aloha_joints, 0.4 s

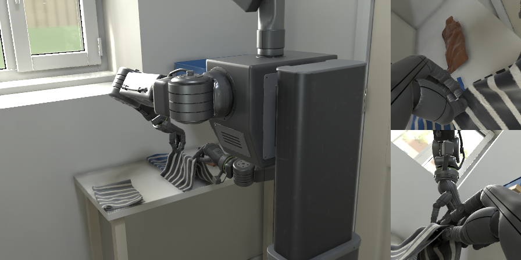R joints 12 32 -66 110 100 57 -78, 469 -50 910, 87 15 -47, 46 8 88, 0, tips 15 35 106, 24 43 106, 4 41 107, -11 38 102, -23 40 92. L joints 90 7 -123 55 -33 38 117, 591 -38 905, 0 0 -100, -14 99 0, 1, tips 14 -36 102, 17 -50 105, 4 -48 104, -11 -45 102, -23 -47 92. Torso joints 764. Base. Camera -694 678 1420, 81 -51 -29, -53 -84 -3
[1.565, 0.119, -2.151, 0.965, -0.579, 0.669, 2.050, 0.01, 0.014, -0.036, 0.102, 0.017, -0.050, 0.105, 0.004, -0.048, 0.104, -0.011, -0.045, 0.102, -0.023, -0.047, 0.092, 0.213, 0.567, -1.144, 1.919, 1.748, 0.997, -1.365, 0.00, 0.015, 0.035, 0.106, 0.024, 0.043, 0.106, 0.004, 0.041, 0.107, -0.011, 0.038, 0.102, -0.023, 0.040, 0.092, 0.764, 0.000, 0.000, 0.000]

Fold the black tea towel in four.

[1.625, 0.098, -2.151, 0.981, -0.572, 0.690, 2.102, 0.00, 0.014, -0.048, 0.097, 0.017, -0.040, 0.101, 0.004, -0.045, 0.103, -0.011, -0.045, 0.102, -0.023, -0.048, 0.092, 0.214, 0.623, -1.107, 2.027, 1.822, 0.986, -1.435, 0.00, 0.015, 0.061, 0.095, 0.017, 0.030, 0.100, 0.004, 0.032, 0.102, -0.010, 0.038, 0.102, -0.023, 0.041, 0.092, 0.764, 0.000, 0.000, 0.000]
